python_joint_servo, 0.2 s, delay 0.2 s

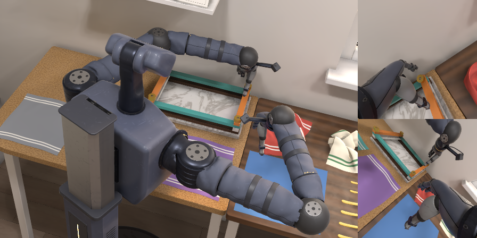R joints 92 83 -78 133 -87 63 -170, 405 -244 931, 0 0 -100, 74 67 0, 96, tips 15 -12 123, 21 106 124, 4 106 125, -13 107 122, -28 104 102. L joints 96 -1 -96 61 61 -84 87, 665 -36 887, 0 0 -100, -92 -39 0, 96, tips 15 11 123, 23 -103 125, 7 -104 125, -10 -41 66, -22 -39 60. Torso joints 565. Base. Camera -755 -732 2144, 59 42 -69, 63 -77 8
right.servo_j([1.602, 1.444, -1.365, 2.322, -1.512, 1.104, -2.963])
right.gripper.move(0.096)
right.move_thumb(0.015, -0.012, 0.123)
right.move_index(0.021, 0.106, 0.124)
right.move_middle(0.004, 0.106, 0.125)
right.move_ring(-0.013, 0.107, 0.122)
right.move_little(-0.028, 0.104, 0.102)
left.servo_j([1.668, -0.013, -1.681, 1.073, 1.064, -1.474, 1.526])
left.gripper.move(0.096)
left.move_thumb(0.015, 0.011, 0.123)
left.move_index(0.023, -0.103, 0.125)
left.move_middle(0.007, -0.104, 0.125)
left.move_ring(-0.010, -0.041, 0.066)
left.move_little(-0.022, -0.039, 0.060)
torso.move(0.565)
base.move(0.000, 0.000, 0.000)

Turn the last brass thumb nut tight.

left.gripper.move(0.062)
left.move_thumb(0.015, -0.011, 0.124)
left.move_index(0.024, -0.084, 0.125)
left.move_middle(0.007, -0.083, 0.125)
left.move_ring(-0.010, -0.040, 0.065)
left.move_little(-0.021, -0.039, 0.060)
